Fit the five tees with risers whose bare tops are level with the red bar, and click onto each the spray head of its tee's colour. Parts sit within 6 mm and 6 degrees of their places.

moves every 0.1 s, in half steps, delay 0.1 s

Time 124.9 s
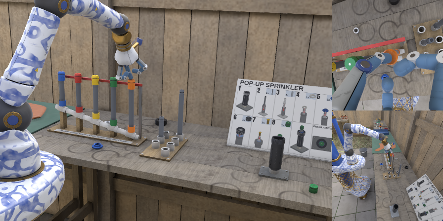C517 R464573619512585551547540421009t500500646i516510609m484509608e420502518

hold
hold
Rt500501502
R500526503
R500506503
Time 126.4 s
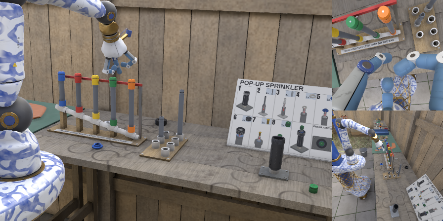C517 R456563595512586550547539421009t500500647i516510609m484509608e396496504

hold
hold
hold
hold
R500500500500502500500t500493502i502501506m498501506
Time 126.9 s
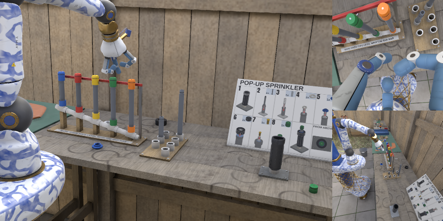C517 R455563594511586549547539421009t500500647i516510609m484509608e394496504

Rt500470508i512506525m488507525
Rt500448507i534519537m466519538
Rt500433498i549528530m452528530
Rt500450494i543525513m458524513
Rt500468492m475515501
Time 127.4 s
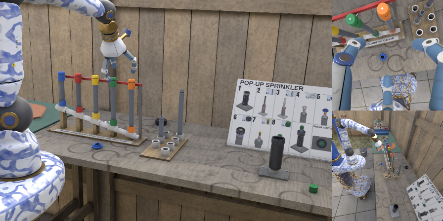C517 R455563594511586549546539420088t500450655i546526646m454526646e394496504

hold
Rm497502499
hold
hold
hold
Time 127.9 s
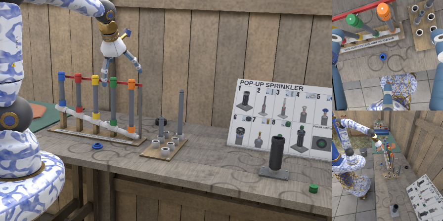C517 R455563594512586549546539420142t500418647i570541647m429541647e394496504

hold
hold
hold
hold
hold
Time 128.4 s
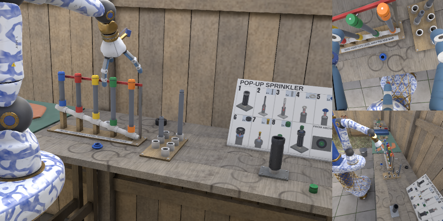C517 R455563594512586549546539420142t500418647i571541647m429541646e394496504

hold
hold
hold
hold
hold
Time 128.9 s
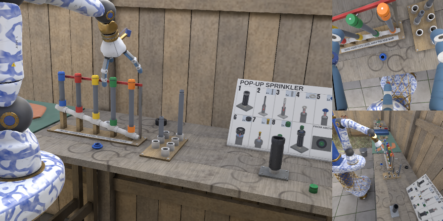C517 R455563594512586549546539420142t500418647i571541647m429541646e394496504

done
